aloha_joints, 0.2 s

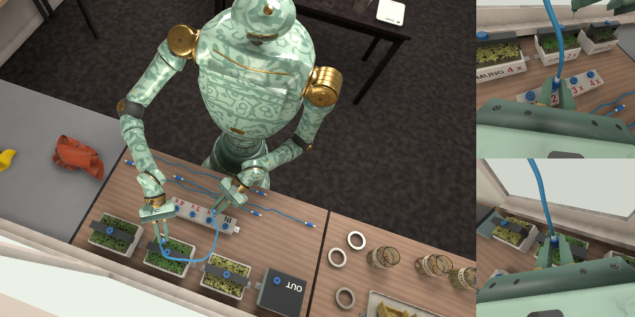R joints 53 30 -59 88 49 -47 32, 631 -94 191, 70 44 -57, 55 -83 4, 14. L joints 5 6 -30 115 20 -67 19, 463 32 136, 72 -39 -57, -51 -86 -5, 14. Torso joints 384. Base. Camera 747 139 1226, -43 -8 -90, -34 94 7
[0.086, 0.104, -0.523, 2.013, 0.354, -1.166, 0.333, 0.13, 0.922, 0.531, -1.032, 1.537, 0.851, -0.826, 0.554, 0.13, 0.384, 0.000, 0.000, 0.000]

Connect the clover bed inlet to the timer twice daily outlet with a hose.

[0.062, 0.077, -0.542, 1.884, 0.208, -0.909, 0.324, 0.00, 0.875, 0.465, -1.000, 1.430, 0.726, -0.687, 0.553, 0.00, 0.384, 0.000, 0.000, 0.000]
